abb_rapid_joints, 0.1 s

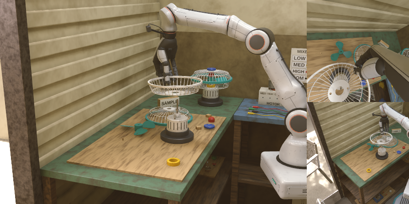R joints 29 25 57 -41 111 0, 591 -271 1105, -20 44 -87, 36 -80 -48, 0, tips 22 63 176, 30 78 178, 7 75 178, -18 71 173, -39 73 155. Torso joints 412. Camera 665 1515 1490, -1 -96 -26, -100 1 0
MoveAbsJ [29.2,25.2,57.1,-40.6,110.9,0.3], vmax, fine, tool0;
g_MoveTo 0.0;
Set_thumb [22.1,63.3,175.9];
Set_index [29.9,77.9,178.0];
Set_middle [6.5,75.0,178.4];
Set_ring [-17.7,70.8,172.9];
Set_little [-38.8,73.1,155.4];
Set_torso [412.2];

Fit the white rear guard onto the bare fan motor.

MoveAbsJ [29.7,25.6,57.8,-39.2,110.2,-0.7], vmax, fine, tool0;
Set_thumb [28.0,109.3,150.0];
Set_index [27.6,48.4,163.3];
Set_middle [7.0,58.1,169.4];
Set_little [-38.7,73.1,155.4];
